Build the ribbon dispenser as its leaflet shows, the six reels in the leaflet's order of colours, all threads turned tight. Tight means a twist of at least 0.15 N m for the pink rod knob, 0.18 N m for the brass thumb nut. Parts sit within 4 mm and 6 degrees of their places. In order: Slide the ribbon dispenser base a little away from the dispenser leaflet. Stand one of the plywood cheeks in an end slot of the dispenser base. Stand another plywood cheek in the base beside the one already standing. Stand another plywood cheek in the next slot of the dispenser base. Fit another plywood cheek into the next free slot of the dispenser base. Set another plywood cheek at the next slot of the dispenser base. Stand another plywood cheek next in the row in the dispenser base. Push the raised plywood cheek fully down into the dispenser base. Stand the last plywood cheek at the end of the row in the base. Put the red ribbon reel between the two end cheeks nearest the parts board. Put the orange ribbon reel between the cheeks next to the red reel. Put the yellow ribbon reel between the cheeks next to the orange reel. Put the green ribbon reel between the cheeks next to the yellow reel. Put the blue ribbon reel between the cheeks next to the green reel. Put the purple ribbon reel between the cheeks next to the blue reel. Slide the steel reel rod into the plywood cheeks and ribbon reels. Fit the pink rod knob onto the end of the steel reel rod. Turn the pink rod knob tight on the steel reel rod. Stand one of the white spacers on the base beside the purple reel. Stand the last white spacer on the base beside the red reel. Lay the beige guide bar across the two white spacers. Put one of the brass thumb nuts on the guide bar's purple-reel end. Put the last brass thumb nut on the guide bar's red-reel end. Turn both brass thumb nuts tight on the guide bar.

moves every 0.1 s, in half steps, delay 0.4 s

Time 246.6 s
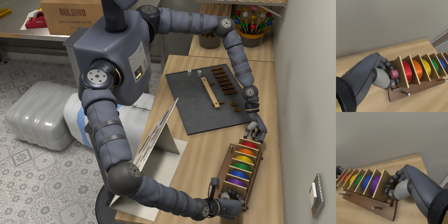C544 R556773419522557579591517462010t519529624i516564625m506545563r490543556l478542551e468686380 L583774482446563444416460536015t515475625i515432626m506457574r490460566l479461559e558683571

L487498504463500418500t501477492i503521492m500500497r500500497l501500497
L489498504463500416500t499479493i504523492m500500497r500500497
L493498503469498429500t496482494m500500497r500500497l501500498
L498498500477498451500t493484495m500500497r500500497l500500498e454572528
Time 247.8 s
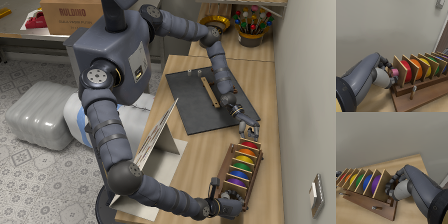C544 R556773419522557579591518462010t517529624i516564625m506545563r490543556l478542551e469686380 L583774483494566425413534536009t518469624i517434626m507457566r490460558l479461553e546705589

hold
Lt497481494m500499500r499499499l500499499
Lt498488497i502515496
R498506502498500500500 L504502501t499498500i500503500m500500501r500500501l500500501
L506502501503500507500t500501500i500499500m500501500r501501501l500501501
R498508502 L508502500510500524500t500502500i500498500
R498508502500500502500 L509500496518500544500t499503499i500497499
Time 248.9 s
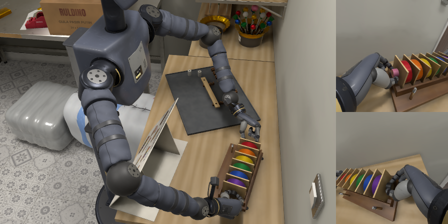C544 R556773419522558579591517462010t517529624i515564625m506545563r490543556l478542551e468687380 L583774483486568428410522538013t517472624i515432626m507456563r491459557l478459552e547704589

R498506500500500502500 L506500499518500534500t500496499i500506499r500500502e511484465
L504498501505500507500t502487496i501514496m500500499r500500499l500500499
L499498504493500482500t503478493i503522493m500500497r500500497l501500497
L495498503485500462500t503479494i503520493
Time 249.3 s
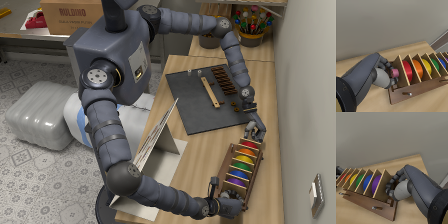C544 R556773419522558579591517462010t517529624i515564625m506545563r490543556l478542551e468686380 L583774482452565441412470537012t515472625i516434626m507457573r490460565l479461559e556688577

L493498505476500443500t502479493i504523492m500500497r500500497l501499497
Rt499524492 L489498504469500427500i504524491m500500497r500500497
L491498504467500427500m500500497l501499498
L493498505470498433500m500500497r500500497l500500498
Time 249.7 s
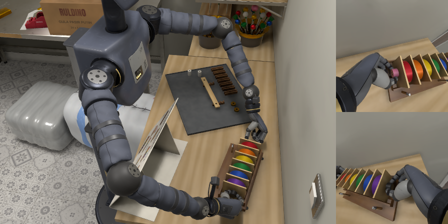C544 R556773419522558579591518462010t517529624i515564625m506545563r490543556l478542551e468686380 L584774482452566442413468537009t516470624i515434626m506457572r490460564l479461558e557686575

L495496503474498442500
L496494501478500453500t496482494m500500497r500499497l500500498
R498508500 L496498499485500471500t496485495i504522492m500500497l500499498
Rt498523491 Lt495483494i504524491m500500497r500499498
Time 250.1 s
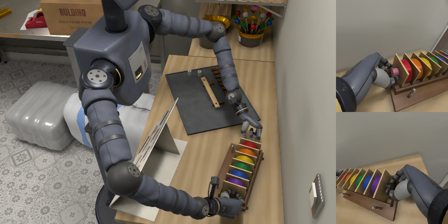C544 R556773419522558579591518462010t516529624i515564625m506545563r490543556l478542551e468686380 L583775483485568429410520539008t519468623i515434626m506456568r490460561l479460555e551697585

Lt495482494i504526490m500499498r500499498l500499499
Li505526490l500499499
Li505525491m500499499r500499499
hold
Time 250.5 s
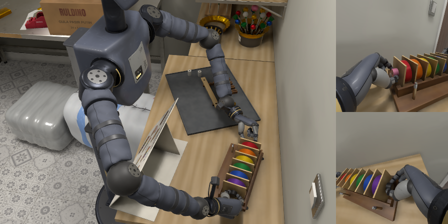C544 R556773419522558579591518462010t516529624i515564625m506545563r490543556l478542551e468686380 L583774483503561421419549534008t520468623i515434626m506456565r490459558l478459552e546707587

hold
Rt499527490i504477491 L500498498t495486496i502519494r500499500
R496508501t499531487i505472488 L502498498500500500500t498495499i500507498
R496508501498500498500t499532487 Lt500501500i500499500r500501500
L502498498502500502500t500502500i501498500r500501500
R498506502500498500500 L504500499509500518500t500502500i501496500
R500506502502498502500 L509502498517500540500t500503500i500496500
